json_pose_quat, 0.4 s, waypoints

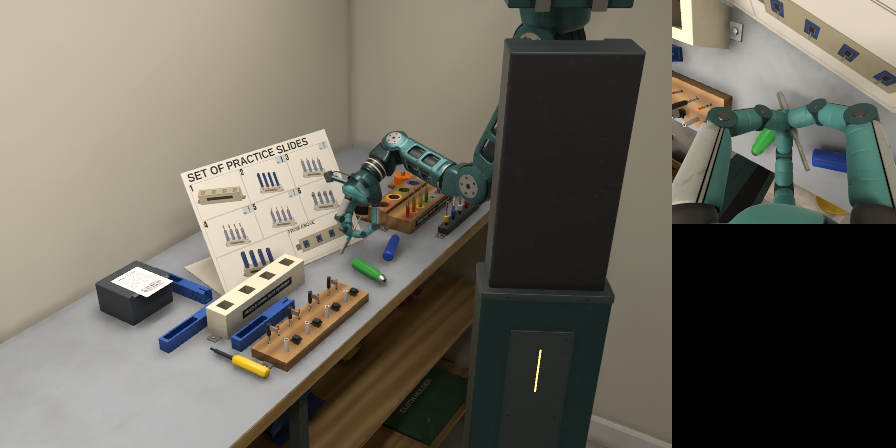R 251 387 75, -27 28 -92, 65 -65 -39, 3, tips 0 -3 139, 12 7 137, -11 7 137. Base. Camera -1316 272 922, 88 8 -46, 8 -100 -2
{"arm": {"position": [0.251, 0.387, 0.075], "rotation": [0.186, -0.906, -0.372, 0.075], "gripper": 0.003, "thumb": [0.000, -0.003, 0.139], "index": [0.012, 0.007, 0.137], "middle": [-0.011, 0.007, 0.137]}, "base": [0.000, 0.000, 0.000]}

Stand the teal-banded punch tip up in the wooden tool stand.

{"arm": {"position": [0.252, 0.386, 0.078], "rotation": [0.185, -0.906, -0.372, 0.076], "gripper": 0.000, "thumb": [0.000, 0.006, 0.131], "index": [0.001, 0.001, 0.130], "middle": [-0.001, 0.000, 0.130]}}
